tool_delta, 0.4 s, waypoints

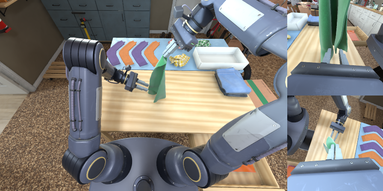R 98 319 420, -53 85 0, -29 -18 94, 3. L 16 555 415, 91 39 -16, -17 0 -99, 25. Base. Camera 1528, 0 84 54, 100 0 0

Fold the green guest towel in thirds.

R500500500500500500497 L501501513 B500500500
